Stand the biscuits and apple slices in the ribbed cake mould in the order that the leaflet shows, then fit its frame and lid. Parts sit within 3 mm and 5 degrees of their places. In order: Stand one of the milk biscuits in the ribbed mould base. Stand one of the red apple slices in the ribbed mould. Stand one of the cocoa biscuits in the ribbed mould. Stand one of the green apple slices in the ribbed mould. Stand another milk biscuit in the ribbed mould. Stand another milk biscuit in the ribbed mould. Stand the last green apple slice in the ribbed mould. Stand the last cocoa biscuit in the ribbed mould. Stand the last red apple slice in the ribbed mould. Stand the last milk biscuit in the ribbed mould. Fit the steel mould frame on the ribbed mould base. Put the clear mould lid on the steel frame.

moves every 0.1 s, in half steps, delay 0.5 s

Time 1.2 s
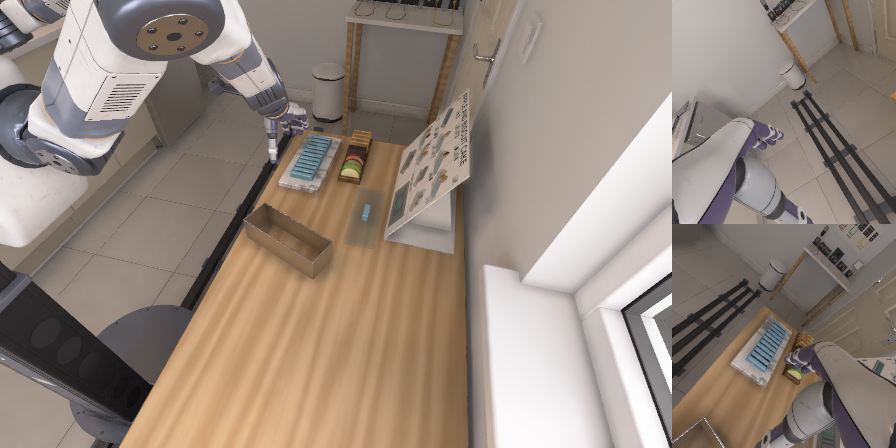C548 R475624420500600500523500597096t515488623i521606624m504606625r487607622l472604602e465524333 L389602507500600500477500403096t515512623i521394624m504394625r487393622l472396602e305583471

hold
B500500498
B501500492
B503500484
B505500476
B506500468
B507500460
B508501453
B510501447
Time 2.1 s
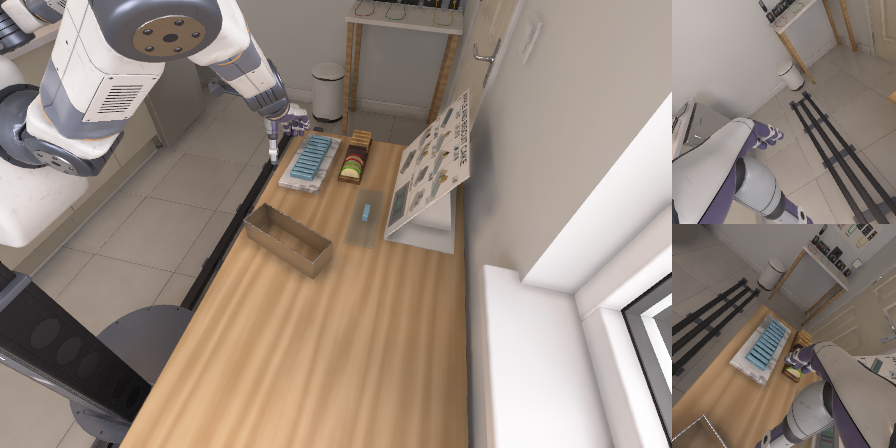C548 R476624418500600500525500597096t515488623i521606624m504606625r487607622l472604602e465524332 L391602506500600500475500403096t515512623i521394624m504394625r487393622l472396602e307583471

B511501440
B512503435
B514504430
B515504425
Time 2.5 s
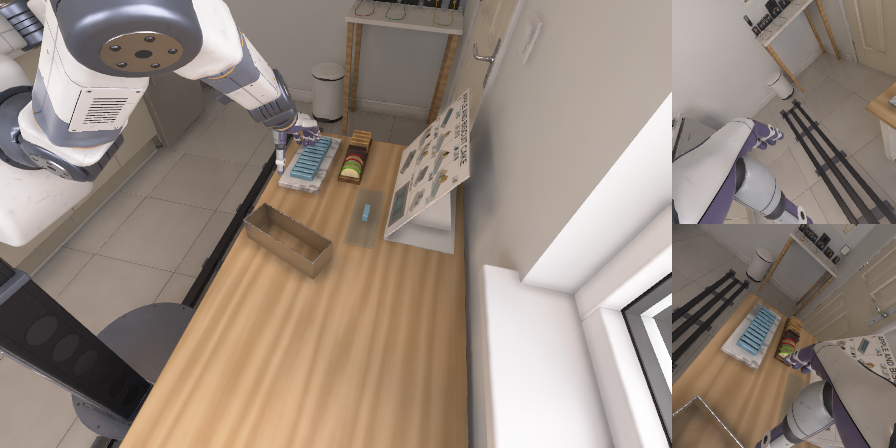C548 R483624408500600500535500594096t515488623i521606624m504606625r487607622l472604602e463524323 L407602504500600500465500406096t515512623i521394624m504394625r487393622l472396602e318583477

B516505421
B516506419
B516507417
B515509416
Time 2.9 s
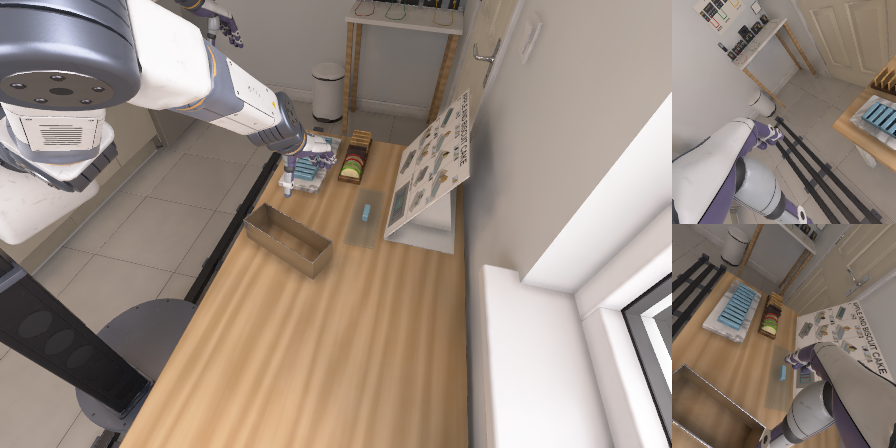C548 R490624388500600500551500586096t515488623i521606624m504606625r487607622l472604602e456524309 L433602496500600500449500414096t515512623i521394624m504394625r487393622l472396602e340583485

B515510415
B515510416
B514511417
B512512420
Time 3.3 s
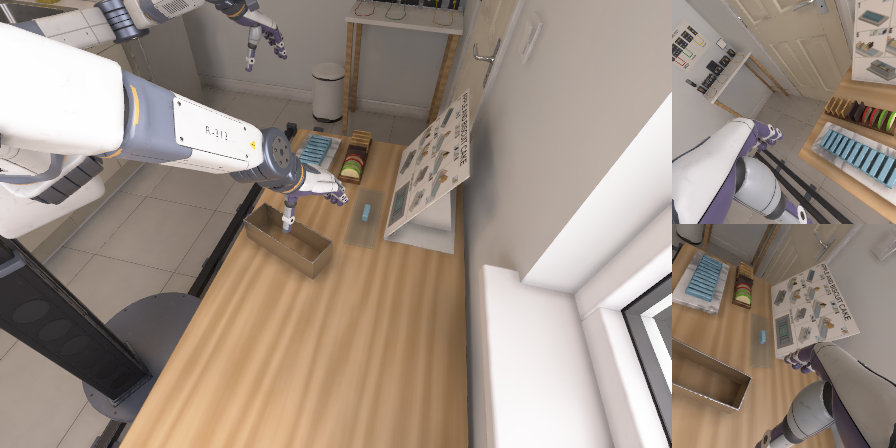C548 R494624361500600500570500572096t515488623i521606624m504606625r487607622l472604602e443524293 L464602480500600500430500428096t515512623i521394624m504394625r487393622l472396602e370583491

B511512421
B510512424
B508511428
B507511433
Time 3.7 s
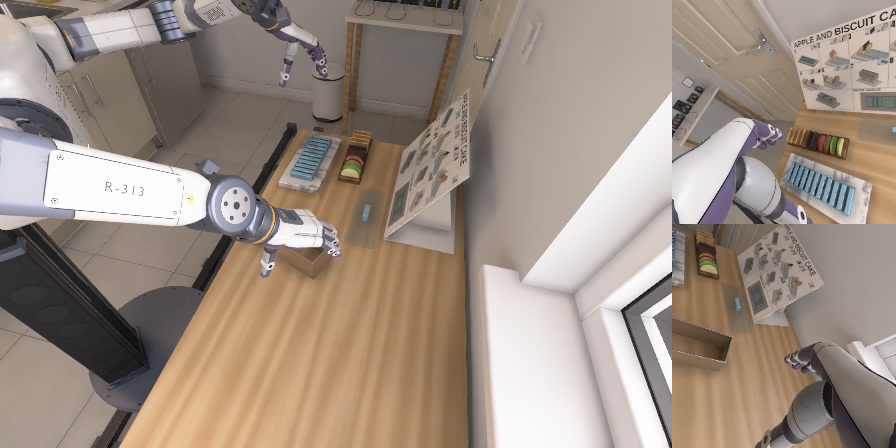C548 R489624333500600500585500552096t515488623i521606624m504606625r487607622l472604602e422524280 L489602456500600500415500448096t515512623i521394624m504394625r487393622l472396602e402583490

B506510440
B505509446
B504508452
B503507458
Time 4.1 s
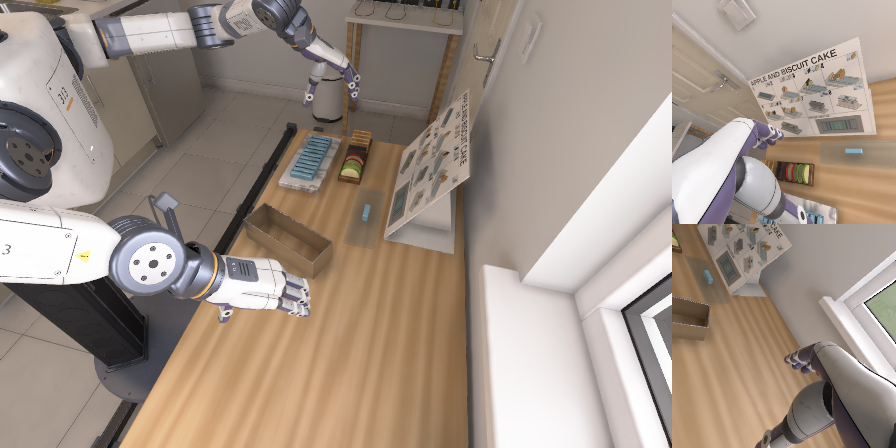C548 R476624310500600500595500531096t515488623i521606624m504606625r487607622l472604602e400524273 L505602429500600500405500469096t515512623i521394624m504394625r487393622l472396602e428583482

B502506465
B501504474
B501503482
B501502490
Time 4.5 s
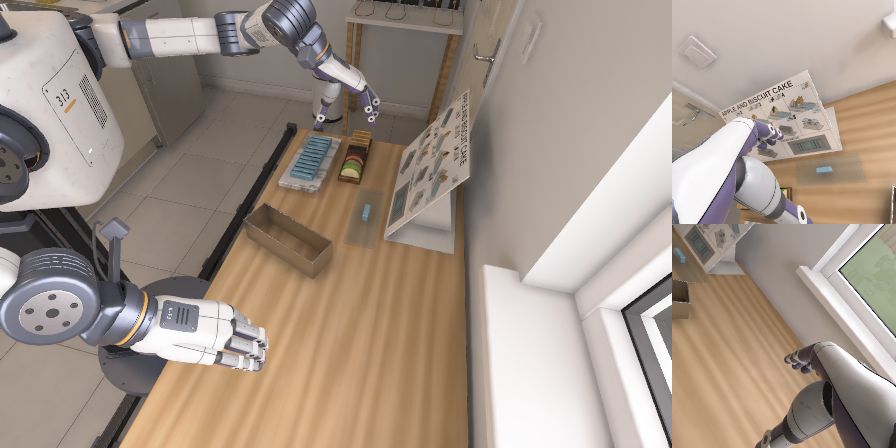C548 R463624295500600500599500514096t515488623i521606624m504606625r487607622l472604602e380524272 L512602407500600500401500486096t515512623i521394624m504394625r487393622l472396602e446583472

hold
hold
hold
hold
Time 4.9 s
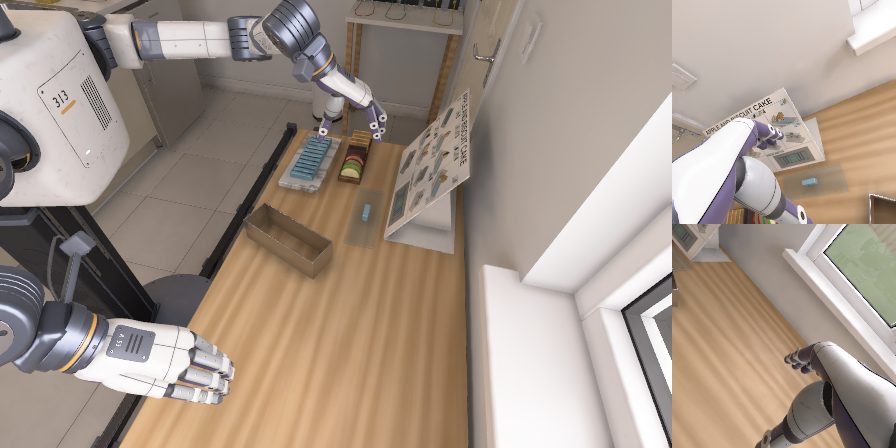C548 R454624287500600500600500504096t515488623i521606624m504606625r487607622l472604602e368524273 L513602394500600500400500496096t515512623i521394624m504394625r487393622l472396602e455583465

hold
hold
hold
Li499500500m500505500r500501500
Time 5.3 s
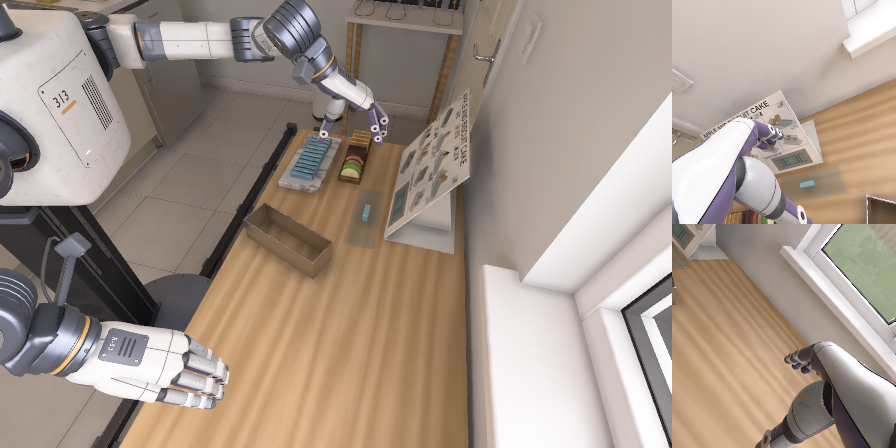C548 R453624287500600500600500503096t515488623i521606624m504606625r487607622l472604602e366524273 L514602393500600500400500497096t515512623i521394624m504394625r487393622l472396602e457583464

Li497500500m500529496r500518501l500505503
Li496500500m501554477r501548490l503533506
Li495500500m502554460r502563461l507560489
Lm502533455r502546449l507559460
Lm501511470r501520459l502532454
Ll501506468
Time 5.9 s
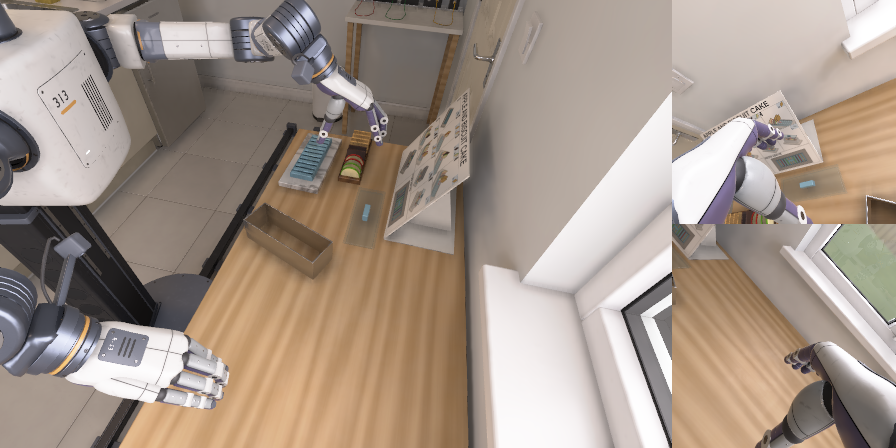C548 R453624287500600500600500503096t515488623i521606624m504606625r487607622l472604602e366524273 L513602393500600500400500497096t515512623i521394624m504395625r487393622l472396602e457583464

Lr501500496l501499491
Lr501500498l501500498
L501502503t500494502i500510502r500499496l501500498
L501506513t500488502
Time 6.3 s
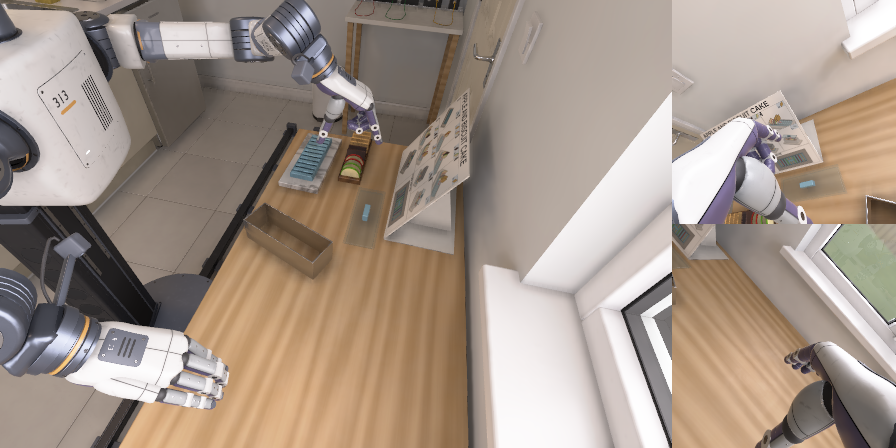C548 R453624287500600500600500503096t515488623i521606624m504606625r487607622l472604602e366524273 L513602393500600500400500497072t515512623i516395624m506454588r489458588l478455593e457583464

L504512529500502500500t500489501i500509501r500500497
L509524555500504500500t500490500i500505500l500500499
L513536578500506500500t500498499i500504500
L517546603500506500500i500501500
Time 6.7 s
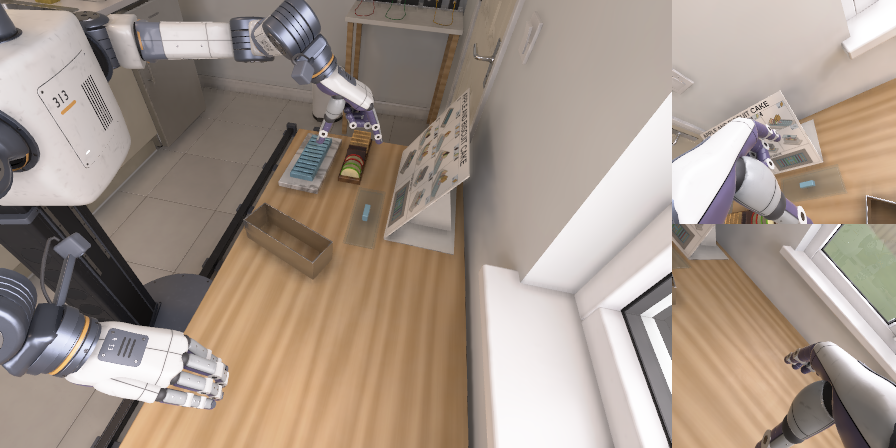C548 R453624287500600500600500503096t515488623i521606624m504606625r487607622l472604602e366524273 L513602393500600500400500497072t515512623i515395624m506456575r490460570l479462562e457583464

L519554619500508500500t500492501i500510501m500500498r500500499l500500499
L521556626500508500500t500498500i500501500m500500499r500499500l500499500e453530595
L521556626500508500500t500491500i500508500m500500498r500500499l500500499e445526593
L521556626500508500500t500503499i500496499m500500501r500500501l500500501e446524580
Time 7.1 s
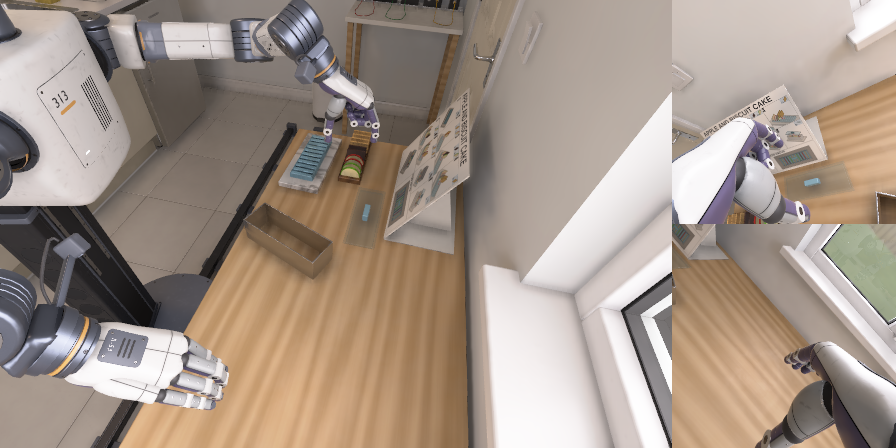C548 R453624287500600500600500503096t515488623i521606624m504606625r487607622l472604602e366524273 L515605401500600500400500499053t515499625i515406625m506456575r490460566l479461560e455585469

L521556626500508500500
L521558626500508500500
L521556626500508500500
L520556627500508500500
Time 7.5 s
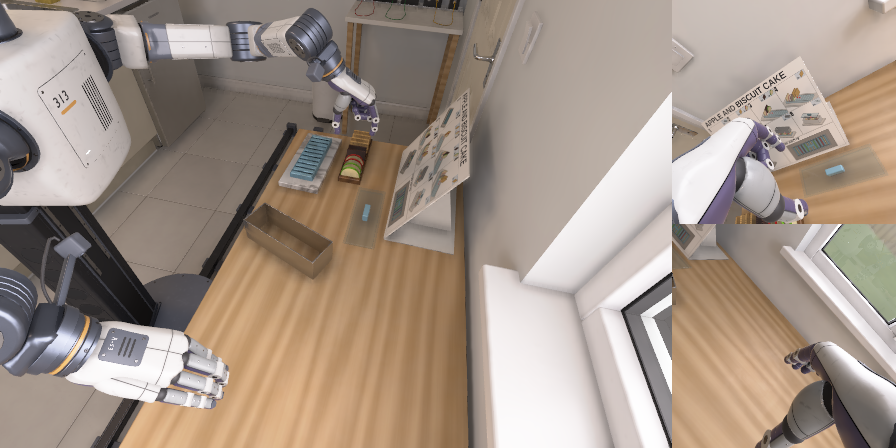C548 R453624287500600500600500503096t515488623i521606624m504606625r487607622l472604602e366524273 L519616426500600500400500504046t515495625i515412626m506456574r490460566l479461559e447593488

L519556625498508499500
L521558626498508499500r500500499e465508530
L520558627500508500500
L521556626500508500500
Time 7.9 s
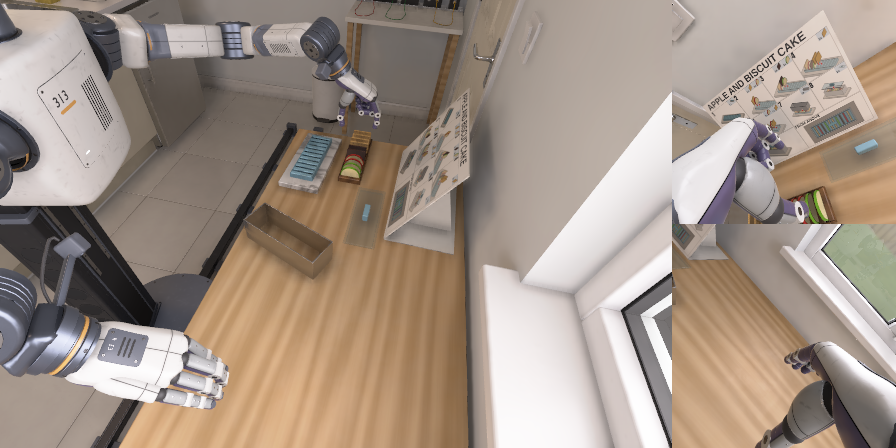C548 R453624287500600500600500503096t515488623i521606624m504606625r487607622l472604602e366524273 L523628452500600500401500510050t516497624i515409625m506456574r490460567l478461560e436598503

L520558621501508498500
L519560614501506498500
L517564601503506499500
L513574573
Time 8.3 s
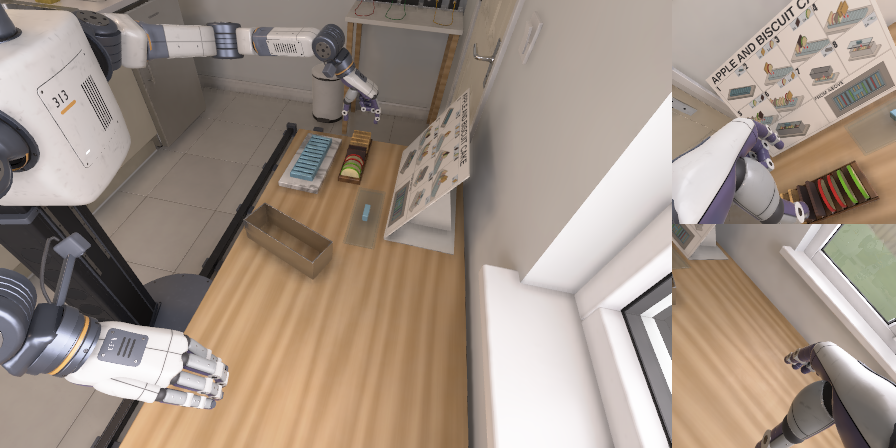C548 R453624287500600500600500503096t515488623i521606624m504606625r487607622l472604602e366524273 L527640479500600499401500516050t515498624i515409625m506456575r490460566l478461560e427601511

L508576541
L504562519500502500500
L500538504
L500516500
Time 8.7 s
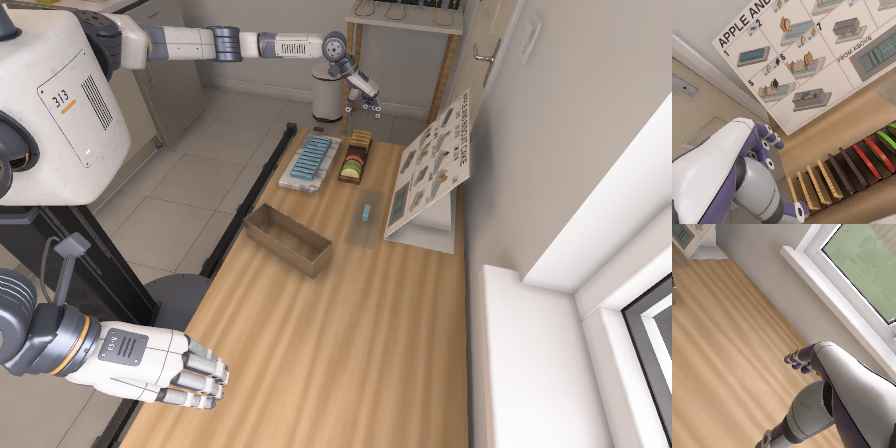C548 R453624287500600500600500503096t515488623i521606624m504606625r487607622l472604602e366524273 L531652503500600499402500521050t515498624i515409625m506456575r490460566l478461560e426603511

hold
L500500500
hold
L500502500
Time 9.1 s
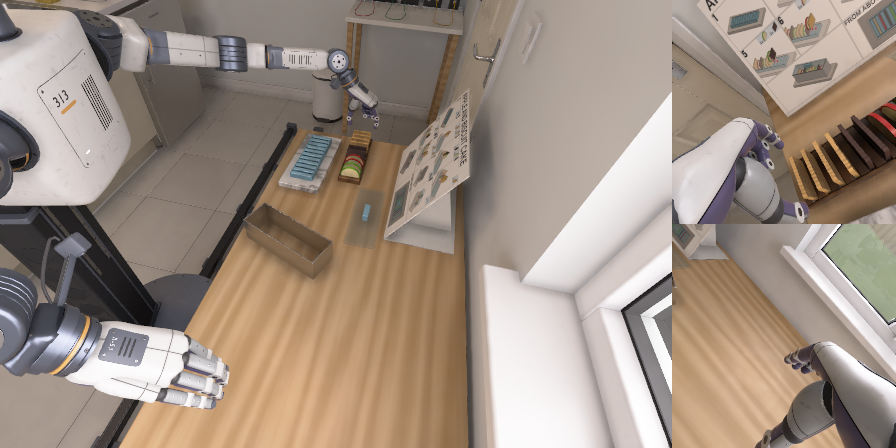C548 R453624287500600500600500503096t515488623i521606624m504606625r487607622l472604602e366524273 L533666512500600499403500523050t515498624i515409625m506456575r490460566l478461560e430608505

L502510501
L503520499
L503534499
L503540499t500491500i500508500
L500536500t500496501i500504501
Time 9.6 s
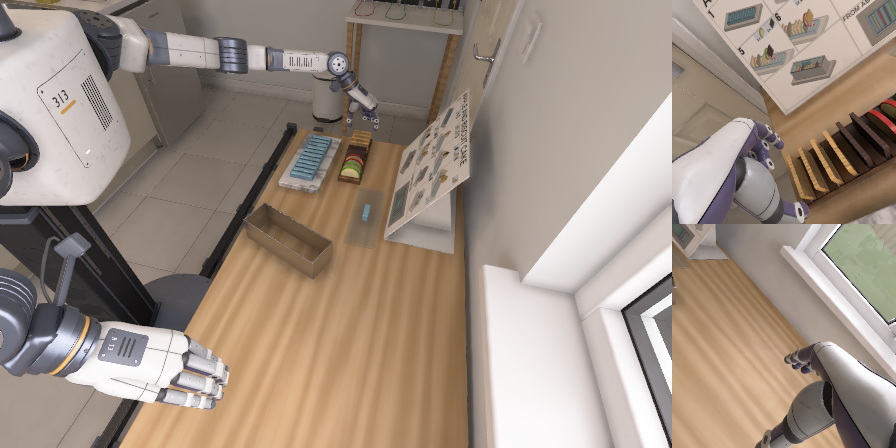C548 R453624287500600500600500503096t515488623i521606624m504606625r487607622l472604602e366524273 L532668512500600500403500523050t515498624i515409625m506456575r490460566l478461560e430609505

L500522500t500491500i500508500m500500498r500500499l500500498
L499512502i500505500m500501500r499500500l501500500
Lt500497500i500503500
Li500502500r500500501
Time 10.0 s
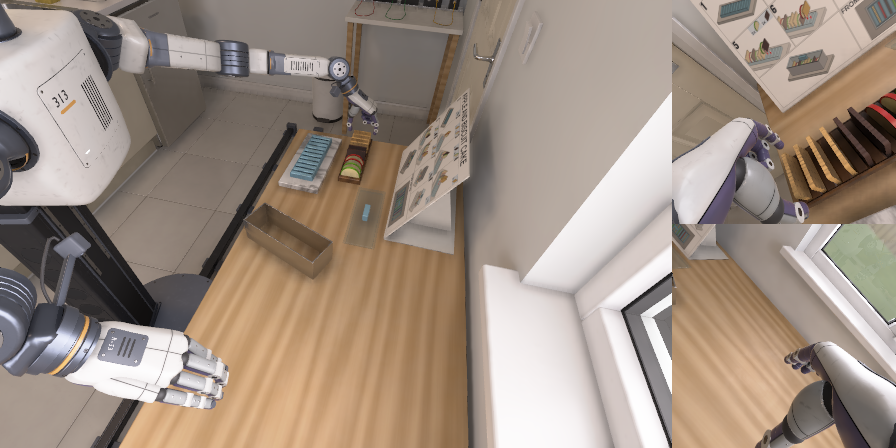C548 R453624287500600500600500503096t515488623i521606624m504606625r487607622l472604602e366524273 L533673512500600500403500523050t515498624i515409625m506456575r490460566l478461560e432610503

L500498500t500493500i500507500m500500498r500499498l500500498
L500486500t500488499i501513499m500500497r500500497
L500468500t500488499l501500497
L500440500t500486499i501514499m500500497r500500497l501499497e487474529
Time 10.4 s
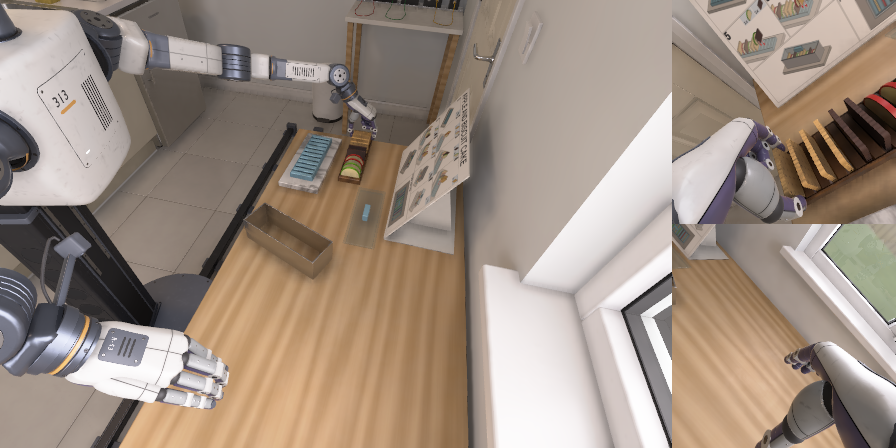C548 R453624287500600500600500503096t515488623i521606624m504606625r487607622l472604602e366524273 L533677512500600500403500523039t515491624i515416625m506457574r490460565l479461559e433612500

L496420499t501486499m501500497r500500497e481466538
L482418495m501500497l500500498
L462432492500502500500m500500497r500500497l500500498
L433454490
L408474484500504500500m500500497r500499497l500499498
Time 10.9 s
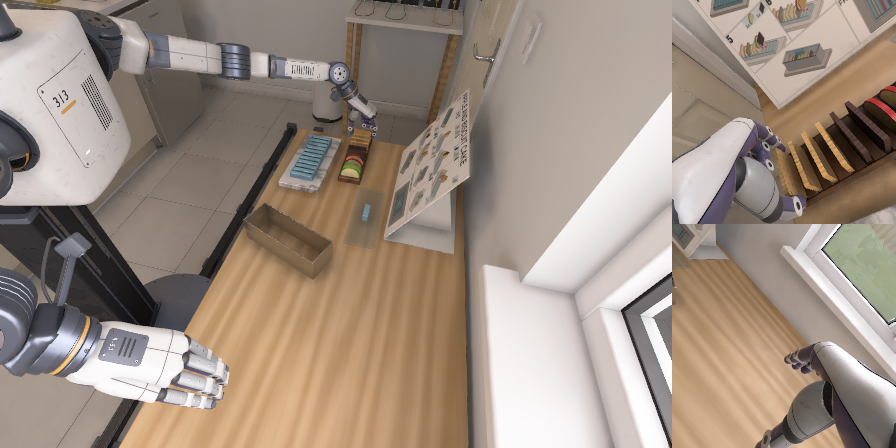C548 R453624287500600500600500503096t515488623i521606624m504606625r487607622l472604602e366524273 L533674512500600500403500523038t515490624i515417625m506457572r490460563l479461558e432611502

L393488478
L392494476497504501500m500500497r500499498l500499498
L402502477497504501500
L419516482499504502500e432468532
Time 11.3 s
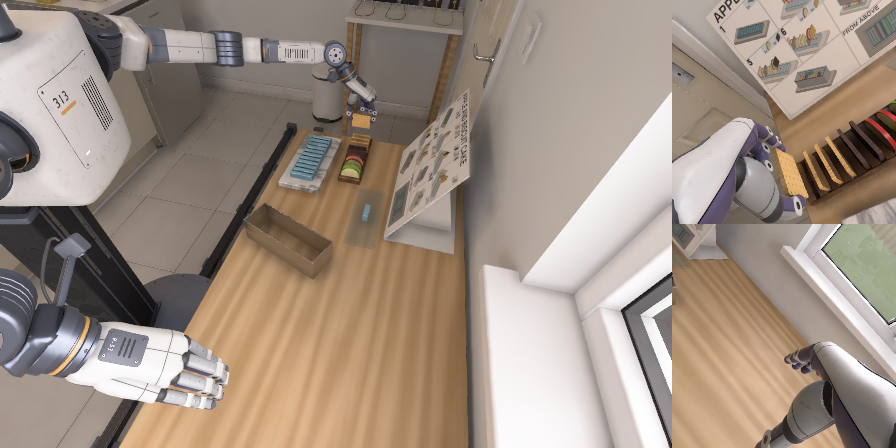C548 R453624287500600500600500503096t515488623i521606624m504606625r487607622l472604602e366524273 L529658511500600500403500524038t515490624i515417625m507457568r490460560l479460555e425606511

L449540489m500499499r500499499l500499499e459482517
L472556496497502501500e483502504
L490554498e497518497
L498538499m500499499r499498499e501514496
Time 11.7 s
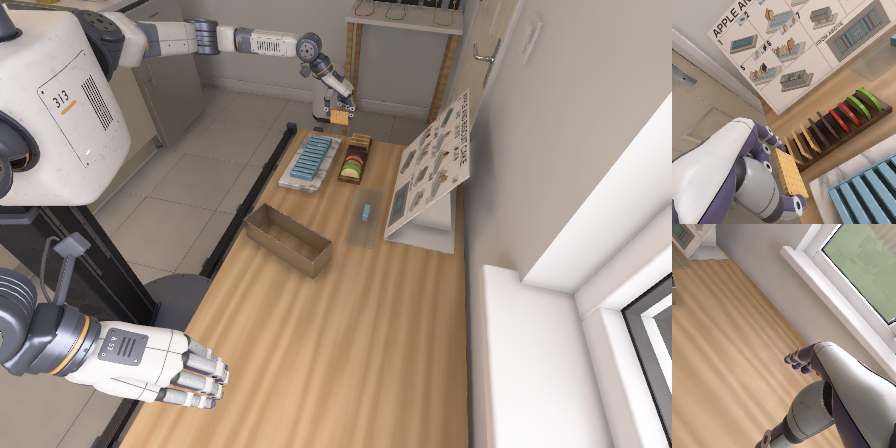C548 R453624287500600500600500503096t515488623i521606624m504606625r487607622l472604602e366524273 L509654507501600501403500526038t515490624i515417625m507457565r490459558l478459553e405602525

L500518500
hold
hold
hold
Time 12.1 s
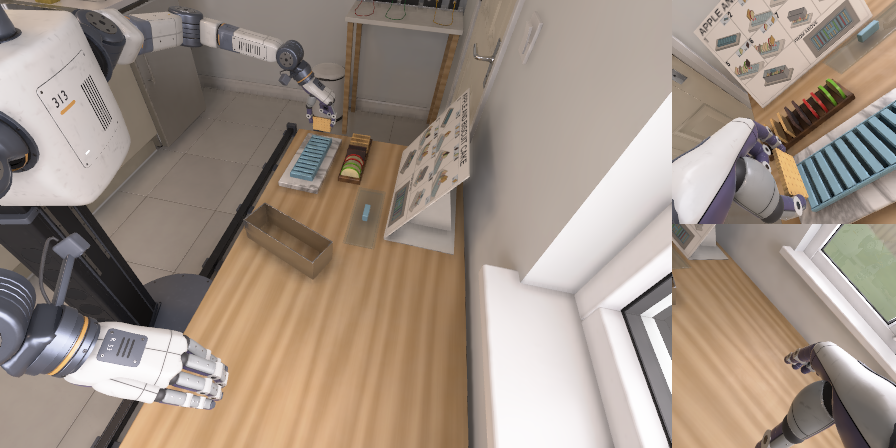C548 R453624287500600500600500503096t515488623i521606624m504606625r487607622l472604602e366524273 L496661504500600500404500528038t515490624i515417625m506456564r490458556l478458551e395599529

L499506502
L499512502
L500518500
L500518500
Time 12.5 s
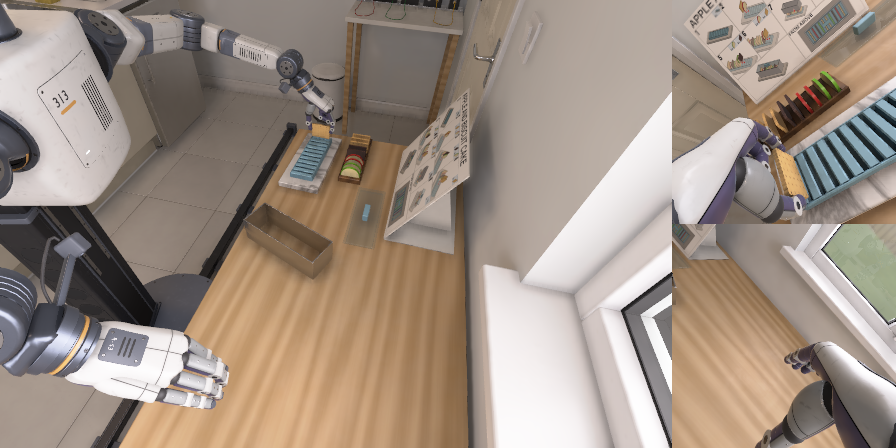C548 R453624287500600500600500503096t515488623i521606624m504606625r487607622l472604602e366524273 L496666504500600500404500528039t515490624i515417625m506455563r489457556l478458551e395601528

L500518500
L500518500t500490499i501510499
L500514500t500497500i500503500
Lt500501500i500499500
L500502500t500503500i500497500
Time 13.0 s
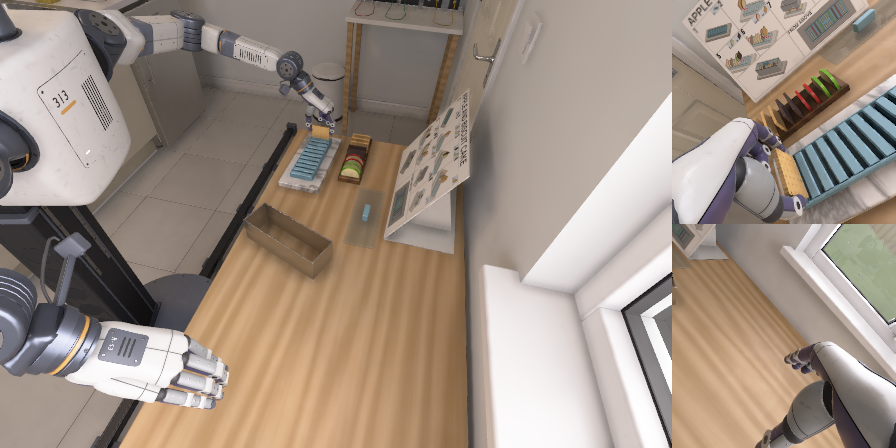C548 R453624287500600500600500503096t515488623i521606624m504606625r487607622l472604602e366524273 L496668504500600500404500528039t515490624i515417625m506455563r489457556l478458551e395601528

L500500500t500505500i500495500
L500490500t500507500i500493500m500501505r500502504l501502503
L500476500t500505500i500495500m500501506r500501503l500501503
L500454500m500500507r500502507l500501504
